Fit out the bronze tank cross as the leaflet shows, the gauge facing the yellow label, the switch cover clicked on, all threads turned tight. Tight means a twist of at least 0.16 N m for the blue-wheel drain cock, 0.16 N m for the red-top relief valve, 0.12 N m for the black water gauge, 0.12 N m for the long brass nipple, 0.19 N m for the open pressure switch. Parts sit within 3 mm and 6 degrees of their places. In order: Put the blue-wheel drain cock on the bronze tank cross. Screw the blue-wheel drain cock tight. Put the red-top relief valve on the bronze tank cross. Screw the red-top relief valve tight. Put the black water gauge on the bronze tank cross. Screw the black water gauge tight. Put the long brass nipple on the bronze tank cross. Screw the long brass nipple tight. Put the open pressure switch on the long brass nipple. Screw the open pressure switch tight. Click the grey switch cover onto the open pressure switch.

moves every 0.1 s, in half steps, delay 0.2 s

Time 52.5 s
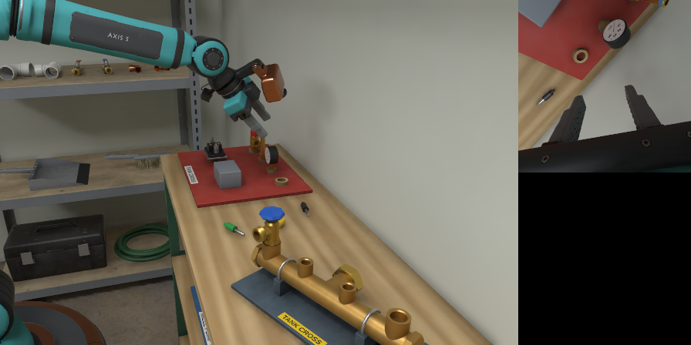C523 R507580518557578528508461592054

R487502607448418495500
R487502606448418505500
R486504605445418513500
R485504603447418519500
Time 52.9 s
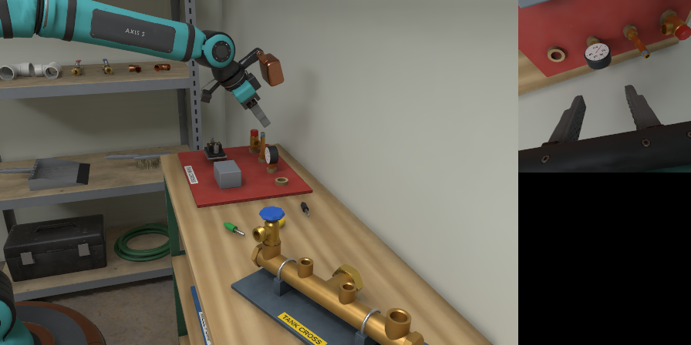C523 R505580536549582529463489592054

R483504605448418524500
R482506605451420530500
R483510606454420533500
R484518611458420534500
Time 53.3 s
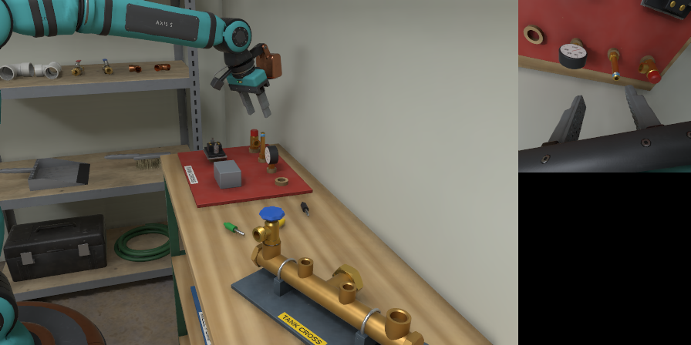C523 R503581553528594520426508567054

R483528612464422530500
R485542604474434524500
R488554589484448516500
R493554559492466510500
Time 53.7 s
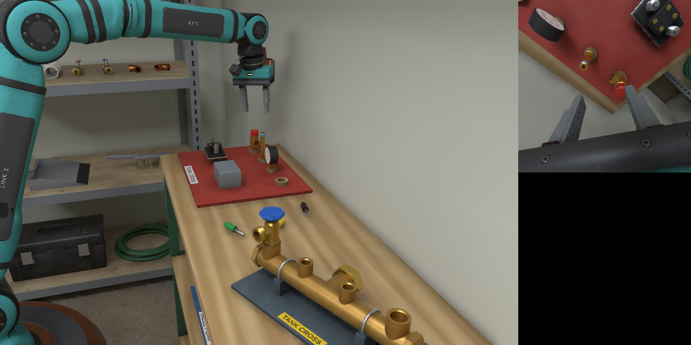C523 R501585571506600505404505527054

R495546533497480505500
R497530512
R498516504
R498506500
